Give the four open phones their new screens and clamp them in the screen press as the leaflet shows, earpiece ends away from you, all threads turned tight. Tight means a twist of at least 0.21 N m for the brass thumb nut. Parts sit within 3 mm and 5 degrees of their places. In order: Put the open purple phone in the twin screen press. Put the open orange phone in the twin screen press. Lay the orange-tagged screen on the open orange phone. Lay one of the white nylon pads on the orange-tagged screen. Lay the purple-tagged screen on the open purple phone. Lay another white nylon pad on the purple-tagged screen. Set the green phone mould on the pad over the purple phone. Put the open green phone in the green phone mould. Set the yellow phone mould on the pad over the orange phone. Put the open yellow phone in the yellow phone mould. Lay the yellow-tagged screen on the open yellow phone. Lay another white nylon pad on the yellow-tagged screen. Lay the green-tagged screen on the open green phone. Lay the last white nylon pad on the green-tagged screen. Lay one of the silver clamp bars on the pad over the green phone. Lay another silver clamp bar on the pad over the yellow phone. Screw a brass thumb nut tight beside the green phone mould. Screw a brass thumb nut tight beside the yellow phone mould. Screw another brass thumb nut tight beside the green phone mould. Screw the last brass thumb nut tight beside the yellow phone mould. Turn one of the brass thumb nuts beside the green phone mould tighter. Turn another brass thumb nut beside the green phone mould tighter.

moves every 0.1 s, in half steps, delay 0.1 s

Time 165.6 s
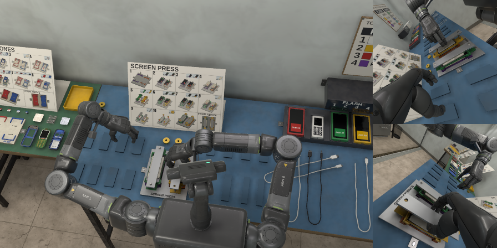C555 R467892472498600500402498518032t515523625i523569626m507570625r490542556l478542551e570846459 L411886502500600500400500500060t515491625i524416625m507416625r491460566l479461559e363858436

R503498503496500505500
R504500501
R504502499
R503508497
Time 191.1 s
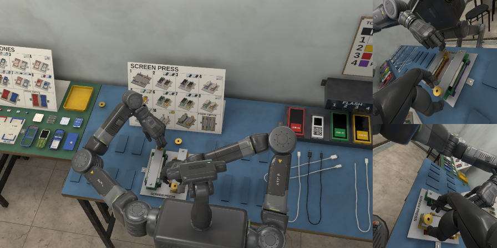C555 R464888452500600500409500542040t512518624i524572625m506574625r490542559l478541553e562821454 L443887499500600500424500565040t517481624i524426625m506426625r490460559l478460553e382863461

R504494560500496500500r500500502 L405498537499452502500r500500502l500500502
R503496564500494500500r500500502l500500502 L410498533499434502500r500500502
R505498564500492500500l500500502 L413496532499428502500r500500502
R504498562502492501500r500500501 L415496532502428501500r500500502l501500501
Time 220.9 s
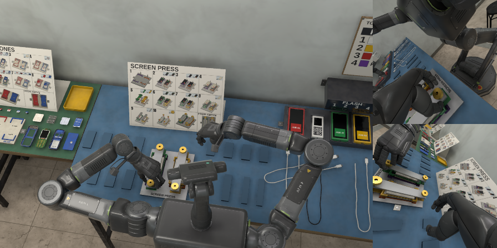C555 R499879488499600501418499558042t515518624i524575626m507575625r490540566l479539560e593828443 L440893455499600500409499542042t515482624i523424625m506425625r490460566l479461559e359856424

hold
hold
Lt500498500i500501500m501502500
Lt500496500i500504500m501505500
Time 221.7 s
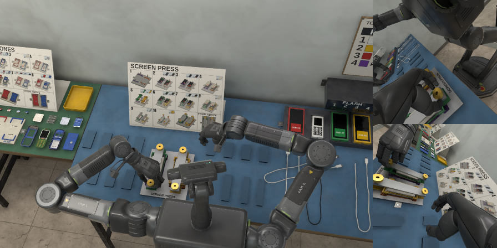C555 R501879488500600500418499558042t515518624i524575626m507575625r490540566l479539560e594828443 L440893455500600500406500535033t515477624i523428625m507431625r490460566l479461559e358855421

Lt500497500i500503500m500505500
Lt500497500i500503500m500505500
Lt500501500m500505500
Li500503501m499500500
hold
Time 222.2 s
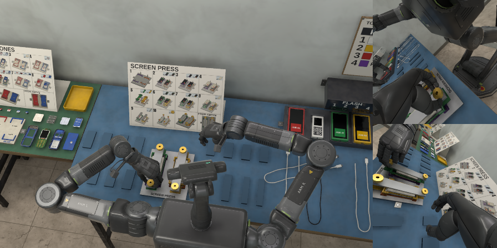C555 R501879488500600500418500558042t515518624i524575626m507575625r490540566l479539560e594828443 L440893455500600500406500535026t515476624i523433625m507437626r490460566l479461559e358855421

Li500504500m500499499
Li500506500
Lt500499500i500502500m500501500
Lt501490498i499505498m500505498r500500499l500500499
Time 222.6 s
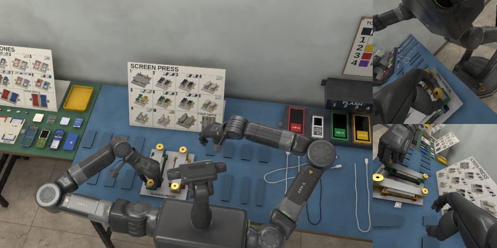C555 R501879488500600500418499558042t515518624i524575626m507575625r490540566l479539560e594828443 L440893455500600500406500535026t515477624i524436626m506436625r490460566l479461559e358855421

Lt501485497i499507497m500507498r500500497l501500497
L501498498499502502500t501484496i499508497m500507497
L503498499499514502500t501483495i499510497m499508497r500500497
L503498499502530501500t502480494i498511496m499510496r500500497l500500498
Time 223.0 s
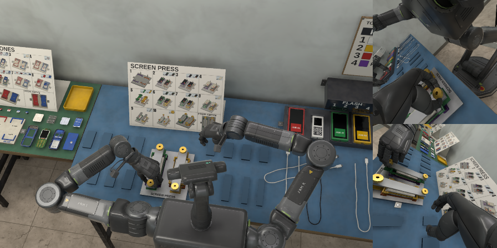C555 R501879488500600500418500558042t515518624i524575626m507575625r490540566l479539560e594828443 L440894455500600500406500535023t515474624i524436625m506438625r490460563l479461557e358855422

L503498499500542500500l500500498
L503498499500546500500t500477493i498513496r500500497l500500498
L503496497500544500500t499475491i498515495m500510495r500499497l500499498
L503496497500544500500t498472490i498516495m500511495l500499498
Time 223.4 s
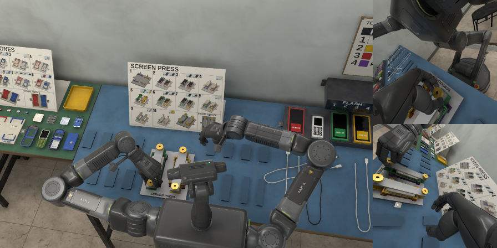C555 R501879488500600500418500558042t515518624i524575626m507575625r490540566l479539560e594828443 L440894456500600500419500559021t518474624i523435625m505440624r490460560l479460554e361859429

L502498494499546502500i498517494r500499498l500499498
L502498494499546502500m500509496r500499498l500499498e523512547
L500498494499546502500
L500496494500544500500
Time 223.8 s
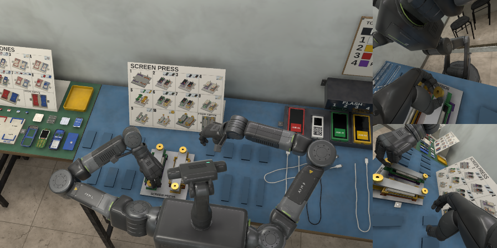C555 R502879488500600500418500558042t515518624i524575626m507575625r490540566l479539560e594828443 L441894456500600500439500579019t518473624i523435625m505443623r490459557l478459552e365862438

L498496493499546502500t500471489i498521493m500508497r499499499
L496496492499544502500
L495498494499530502500t505473490i498523492r500498499
L491498495499514502500t510478492i498525491m500503500
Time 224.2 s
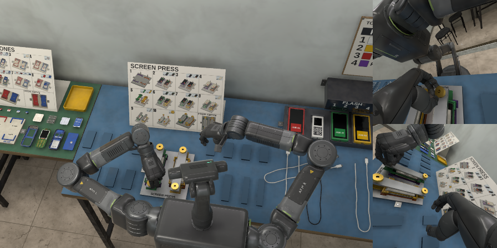C555 R502879488499600500418499558042t515518624i524575626m507575625r490540566l479539560e594828443 L442893456501600500460500592008t508465621i522435626m505449621r490458556l478459551e370865446

Lt510481493i498519494m500507497
hold
Lt510479492i496521493m500509496
Lt510483494i498518494m500505498r499500501
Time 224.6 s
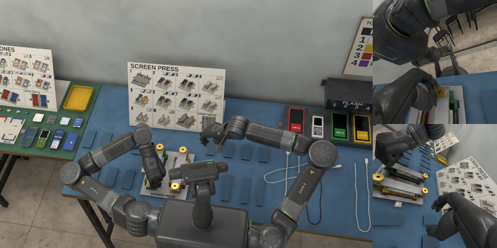C555 R502878488499600500418499558042t515518624i524575626m507575625r490540566l479539560e594828443 L443893455501600500466500594002t507460620i522437626m506449622r490457556l478459551e371865448

Lt509499500i500505497m500493501r499500503l500501501
Lt505517503i500491499m500484502r500502507l501502506
Lt504523503i501487499m501480502r500503508l501502507
Lt506525503i501486499m500480502
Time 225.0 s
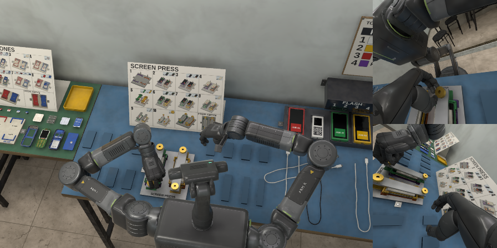C555 R502879488499600500418499558042t515518624i524575626m507575625r490540566l479539560e594828443 L442893456500600500466500594018t507468622i523432626m507438624r490458561l479460555e371865448

Lt507515501i500492500r500501503l500500503
L503498497t504504501i500498500r500500502l500500502
L505498497t502499500
R492498500500496500500 L503490497t500497500
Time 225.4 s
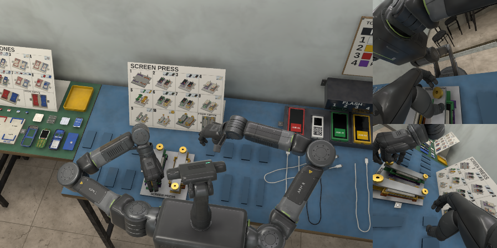C555 R501879488500600500418500558042t515518624i524575626m507575625r490540566l479539560e593828443 L441893455500600500466500594049t515486624i524422625m506423625r490460566l479461559e371865447

R472498504500490500500 L501474498
R443498507500480500500 L501456498
R421498513500472500500 L498444499
R403498516500466500500e417516552 L485438508500492500500
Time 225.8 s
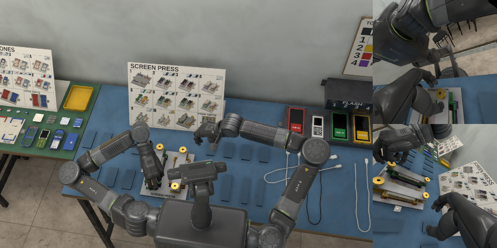C555 R494879489500600500414500550042t515518624i524575626m507575625r490540566l479539560e590829446 L441888455500600500466500594047t515484624i524423625m506423625r490460566l479461560e371864448

R396498518500464500500e404522552 L460440521500480500500
R392496517502462501500e397526548 L437452535500466500500
R391496514501460503500e390532543 L422472543500460500500
R393498515501462503500e384530535 L416488547502458501500
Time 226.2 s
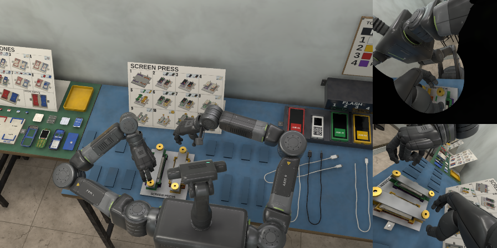C555 R474878493500600500404500528042t515518624i524575626m507575625r490540566l479539560e572833456 L432878460500600500453500588046t515484624i524423625m506423625r490460566l479461560e368860445

R394500517502462501500e377532527 L414496547502458501500
R400510517502464501500e375534518 L416498547501460503500
R410526514502466501500e380538509 L419498546499462502500
R434542509502474501500 L429498539500470500500
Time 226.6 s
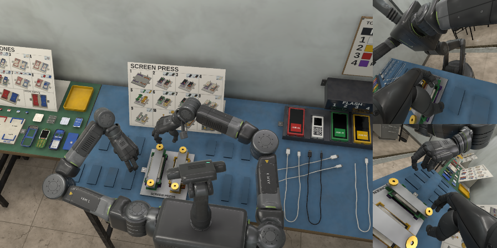C555 R454880496500600500400500503042t515518624i524575626m507575625r490540566l479539560e549839461 L416878470500600500431500572046t515484624i524423625m506423625r490460566l479461560e362858433

R463548503 L445496529
R489538501 L467496517
R503520499 L487496508501500503500
hold
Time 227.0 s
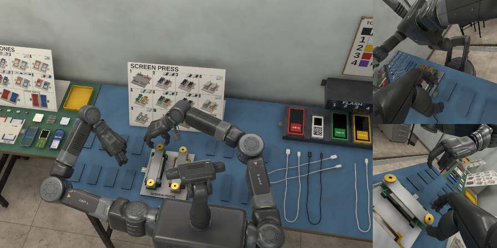C555 R447888497500600500400500495042t515518624i524575626m507575625r490540566l479539560e538846462 L406878475501600500423501564046t515484624i524423625m506423625r490460566l479461560e361857430

hold
hold
R501512498
R503524499
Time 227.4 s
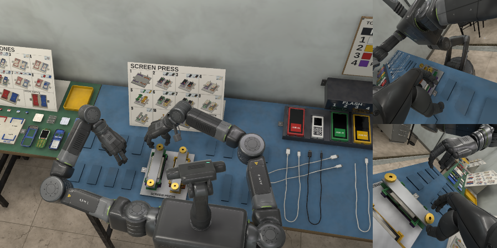C555 R447888497500600501400500495042t515518624i524575626m507575625r490540566l479539560e538846462 L406878475500600500423500564046t515484624i524423625m506423625r490460566l479461560e361857430

R505530497
R505522497
hold
hold
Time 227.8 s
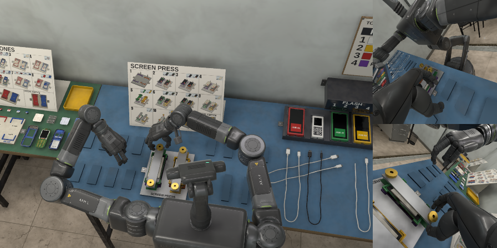C555 R448894497500600500400500495042t515518624i524575626m507575625r490540566l479539560e539849462 L406878476500600500423500564046t515484624i524423625m506423625r490460566l479461560e361857430

hold
R501498498t500502500i500497500m500497500
Rt500504500i500495500m500495500
Ri500494500m500495500
Rt500504500i500494500m500495500
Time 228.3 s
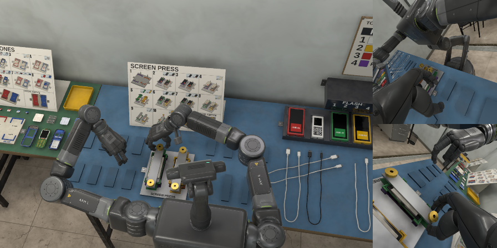C555 R447894497500600501400500495036t515521624i524571626m507572625r490540566l479539560e539850462 L406878475500600500423500564046t515484624i524423625m506423625r490460566l479461560e361857430

Rt500503500i500494500m500495500
Rt500503501i500499500m500495500
Rt500503500m500497500
Rt500504500m500501500
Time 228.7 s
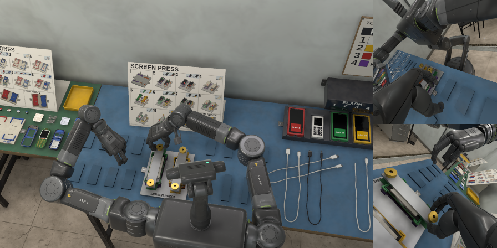C555 R447894497500600501400500495028t515524625i524569626m507566626r490540566l479539560e539850462 L405878475500600500423500564046t515484624i524423625m506423625r490460566l479461560e361857430

Rt500505500
R503498497
Rt500505499i499495499m500496499l500500499
Rt501516495i499488497m499489496r500500497l500500498
Rt502526490i498483495m499484494l500500497
Rt503529488i498485495m499484493r500500497l501500497
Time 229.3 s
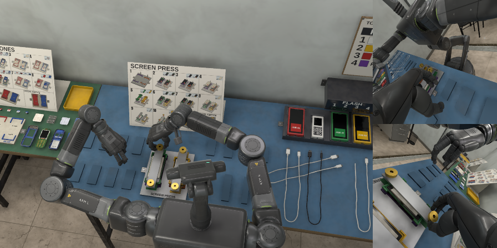C555 R447894497500600501400500495024t515529624i524568625m506567625r490540566l479539559e539850462 L406878476500600500423500564046t515484624i524423625m506423625r490460566l479461560e361857430

R501496496500504500500t503526490i498487496m499485494r500500497
R499496496497516501500t502520494i498491498m500488496r500500497l501501497
R499496496497532501500t503523492i498489497m500486495r500500497e513474500
R499496496500542500500t504527490i498488497m500485494r500500497l500500498
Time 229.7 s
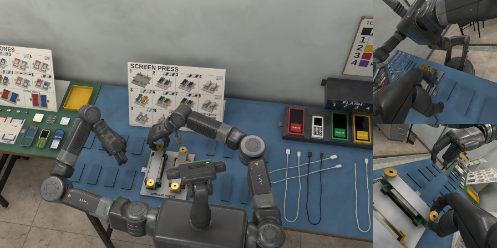C555 R447894497500600500400500498021t514529624i524565625m506566625r491540561l479539556e539849462 L406878476500600500423500564046t515484624i524423625m506423625r490460566l479461560e361857430

R499496497500546500500t506530488i498487496m499484493r499500497l500500498
R499496497500544500500t508530488m499483493l500500498e509476497
R501496498500544500500t511531488r500501498l500501498e506494500
R501496498500546500500i498489496e504498499
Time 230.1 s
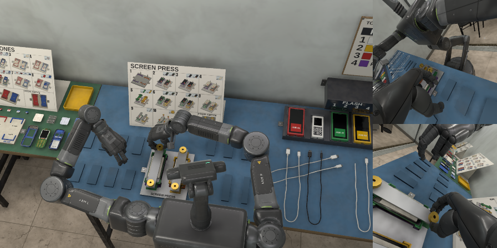C555 R447894497500600499403500526021t509529624i524564625m506566625r490540558l479540553e543843462 L406878475500600500423500564046t515484624i524423625m506423625r490460566l479461560e361857430

R501496498500546500500e503498499
R499496497500546500500t513531487r499501499l500501499e494496498
R501496498500546500500e487500500
R501496498500546500500e485502500
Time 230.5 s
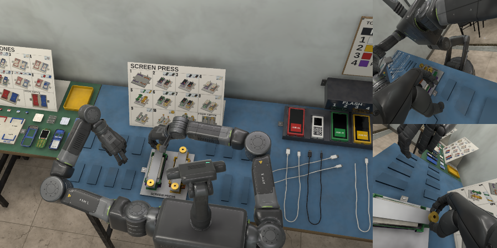C555 R447894497499600500415500552020t511529624i524563625m506566625r490541557l479541551e544843462 L406878475500600500423500564046t515484624i524423625m506423625r490460566l479461560e361857430

R501496498500544500500t513531488r500502499l500501500
R500496500500530500500
hold
Rt516531487m499482492
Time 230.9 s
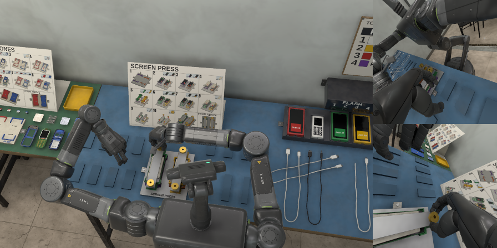C555 R447894497499600500431500572020t509529624i524563624m506566626r490543556l478542551e542842462 L406878475500600500423500564046t515484624i524423625m506423625r490460566l479461560e361857430

hold
hold
R501496498500518500500t517531487 L487498500
R501496498500534500500 L472498502e493486487
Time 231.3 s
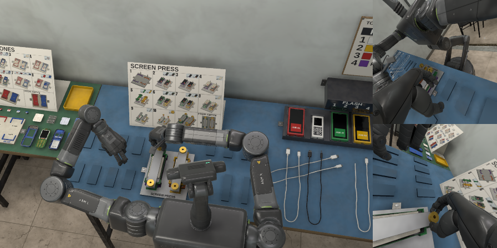C555 R447894497499600500431500573021t510529624i524563624m506566626r490543556l478542551e542842462 L406878475500600500423500564046t515484624i524423625m506423625r490460566l479461560e361857430

R500496500500540500500e473498498 L465498504e492474485
R500496500500538500500e475514501 L467496504e494472486
R508498502501536498500t499523490m499481490e485518502 L474496504e497474489
R509496497499538497500t491507498i499490497m499484493e474498496 L479494502e497480489
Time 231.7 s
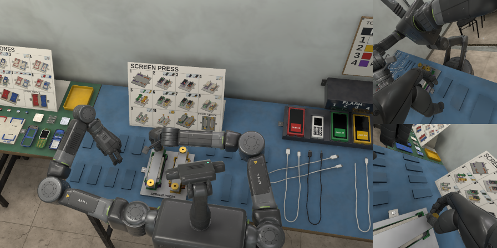C555 R445894497499600500448499585000t528550616i523559623m506563625r490543556l478542551e538842461 L400878476500600500423500564046t515484624i524423625m506423625r490460566l479461560e360853428

R510496495501538498500 L484496497e499484491
R512496495501528498500t491507498 L490496497e500492494
Rt492509497i498489497m500483493 Le503496499
Rt492509496i498489496m500482492
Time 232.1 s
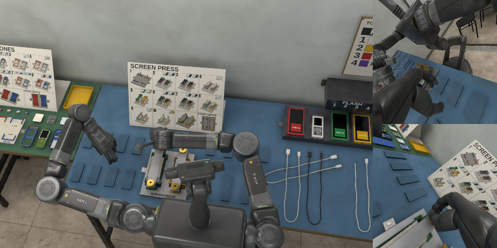C555 R445893497499600500468499595000t527551617i523558624m505564626r490543556l478542551e534841460 L395878477500600500423500564046t515484624i524423625m506423625r490460566l479461560e359850426

Rt492510496i498488496m500481492 L505496497
Rt492510495i499487495m499480491
Rt492511495
R514500496
Rm499480491 L506494495
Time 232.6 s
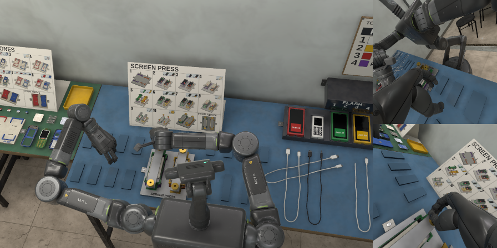C555 R445893497498600500469499595000t527551618i524557624m506564626r490543556l478542551e534841460 L396878477500600500423500564046t515484624i524423625m506423625r490460566l479461560e360850426

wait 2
Ri497487495m499479491
hold
Rt495511495m500481492
Rt492507496i499490496m500483492r500500501l500499501
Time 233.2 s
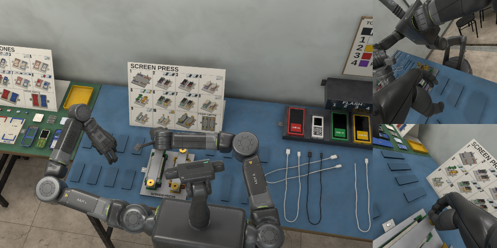C555 R445893498498600501469499595000t527551618i523557625m505563627r490543556l478542551e534841460 L396878477500600500423500564046t515484624i524423625m506423625r490460566l479461560e360850426

Rt493490503i500502499m500495496r500497503
Rt490473506i501514501m499508498r500496506l501497505
Rt489468507m500511499r500499505l501498505
Rt488464507i501514501m501513499r500500504
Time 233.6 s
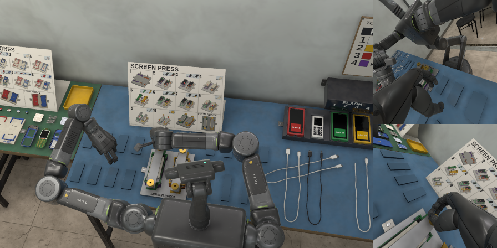C555 R445893498498600501469499595003t528548618i523565625m506567625r490540560l478540554e534841460 L396878477500600500423500564046t515484624i524423625m506423625r490460566l479461560e360850426

R512508495497502497500t486461505i500507500m500507500r500500502
Rt488479500m500502500r500500502l500500502
Rt496498500r500500502
R499488497500498500500t500508500m500499500r500500502
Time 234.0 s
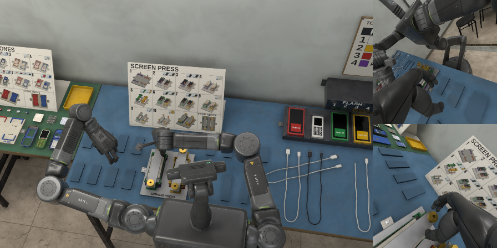C555 R447894497499600499470500596052t513508624i524575625m506576625r490540563l478539557e534841460 L397877477500600500424500564046t515484624i524423625m506423625r490460566l479461560e360850426

R501472496t503509500r500500502l501500502
R501462484
R498466460500496500500
R492476445500480500500
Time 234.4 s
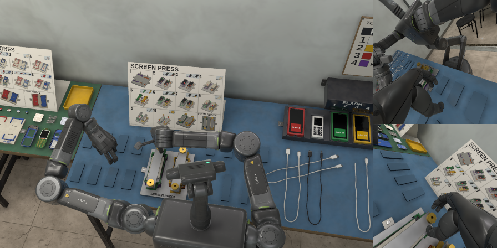C555 R447890497499600499470500595043t515517624i524575625m506576625r490540566l479539559e534840460 L396878477500600500423500564046t515484624i524423625m506423625r490460566l479461560e360850426

R493488443500458500500
R493494450500440500500e532508506
R495498450500432500500e534512506
R495498450500432500500e530514505
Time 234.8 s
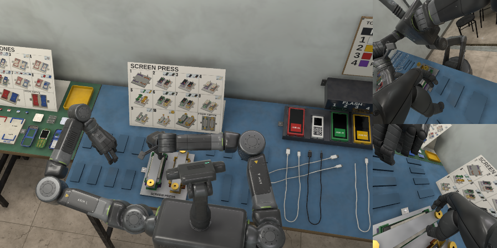C555 R445887487500600500449500586043t515518624i524575625m506576625r490540566l479539560e538839461 L396878477500600500423500564046t515484624i524423625m506423625r490460566l479461560e360850426

R493498448499432502500
R493496448499432502500e522510503
R493498450499432502500e512506502
R494498452500432500500e504504501
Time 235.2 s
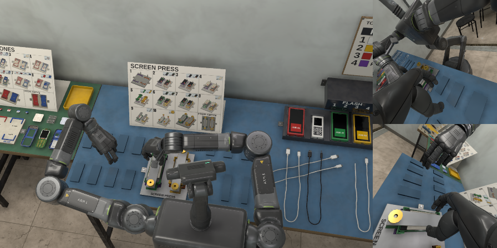C555 R443887476500600500414500550043t515518624i524575625m506576625r490540566l479539560e544842461 L396878477500600500423500564046t515484624i524423625m506423625r490460566l479461560e360850426

R495498450500432500500e496504501
R495498450500432500500e489506501
R495496450501432503500e487506500
R493498450499432502500e477514501
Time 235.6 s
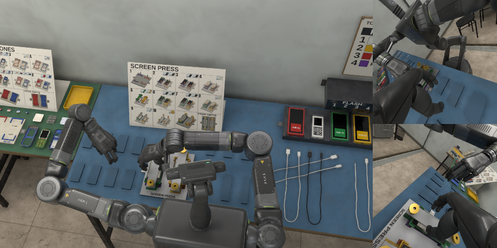C555 R442887469500600500401500514043t515518624i524575625m506576625r490540566l479539560e544842462 L396877477500600500423500564046t515484624i524423625m506423625r490460566l479461560e360850426

R493498450500432500500e471510499
R493502450500446500500e469508499
R494504452500468500500e482504498
R497506463500486500500
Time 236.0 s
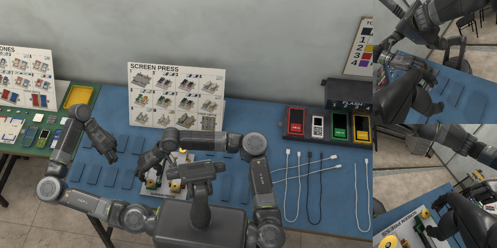C555 R440888458500600500405499469043t515518624i524575625m506576625r490540566l479539560e540844462 L396878477500600500423500564046t515484624i524423625m506423625r490460566l479461560e360850426

R500504479500496500500 L503498497
hold
hold
R501500498
R501510498
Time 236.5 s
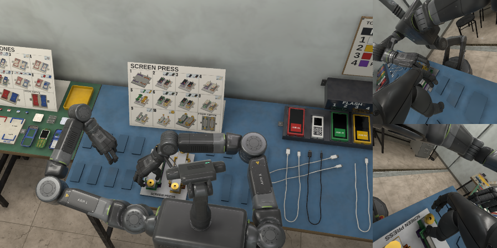C555 R440889455500600500406500466043t515518624i524575625m506576625r490540566l479539560e539844462 L396878477500600500423500564046t515484624i524423625m506423625r490460566l479461560e360850426

R503522499502498501500
R503526499
R503522499
R503512499
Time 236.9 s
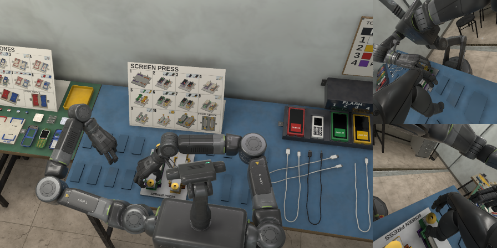C555 R440892455499600500406499465043t515518624i524575625m506576625r490540566l479539560e539846462 L396878477500600500423500564046t515484624i524423625m506423625r490460566l479461560e360850426

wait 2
R501498496
hold
Rt500504500i500495500m500495500
hold
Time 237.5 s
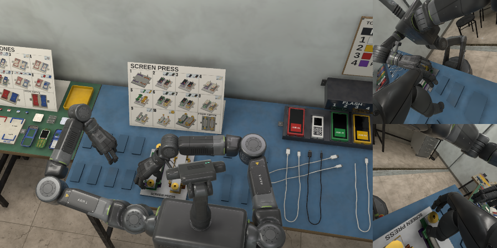C555 R440894455499600500406500465043t515518624i524575625m506576625r490540566l479539560e539847462 L396878477500600500423500564046t515484624i524423625m506423625r490460566l479461560e360850426

Rt500504500i500495500m500495500
Rt500504500i500495500m500495500
Ri500495500m500495500
Rt500503500i500495500m500495500
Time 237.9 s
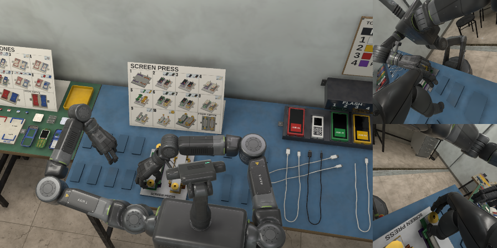C555 R440894455499600500406500465030t515523624i524568625m506568625r490540566l479539560e539847462 L396878477500600500423500564046t515484624i524423625m506423625r490460566l479461560e360850426

Rt500504500i500495500m500495500
Ri500495500m501500500
Rt500499500i500499500m500499500
Rt501511498i499494498m500494498r500500499l500500499
Rt502522493i498489496m499488495r500500497l500500497
hold
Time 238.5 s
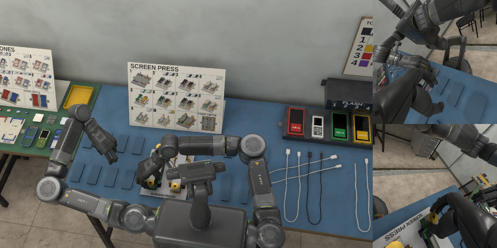C555 R439894455499600500406499465024t515525624i524564626m506565626r490540566l479539559e539847462 L396878477500600500423500564046t515484624i524423625m506423625r490460566l479461560e360850426

R503498499500510500500t502521493i498488496m500488495r500500497l501500497
R504496499500526500500r500500497l501501498
R504496499501538498500t501521494l501501498e510456495
R505496497500544500500t502523493i498487496m499487495r500500497l500500498
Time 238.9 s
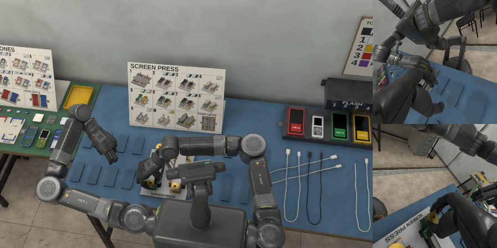C555 R440894455499600500404500472022t515527624i524563625m507565625r490540562l479539556e540846462 L396878477500600500423500564046t515484624i524423625m506423625r490460566l479461560e360850426

R507498498500546500500t504526491i497485495m499485494l500500498e509454492
R506498500500546500500t507529490i497485495m499483493r500501497l500500498e504472495
R506498500501546498500t509529489l500501498e497486497
R506498500501546498500t511528490m498481492r500501498e496494499
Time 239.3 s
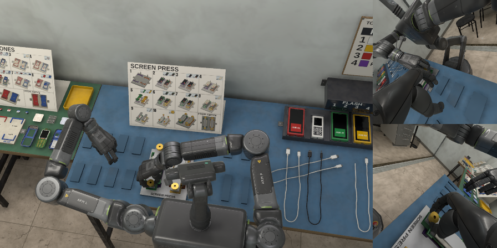C555 R440894454500600500400500500020t509529623i524562625m507566626r490540559l479540553e542838461 L396878477500600500423500564046t515484624i524423625m506423625r490460566l479461560e360850426

R506498502500546500500t513528490r499501498l500501499
R504498501500546500500
R504498501501548498500t516528489m499480491r500501499l500501499e478488495
R505498506501548498500t508527489m499479490r500502499e477506499
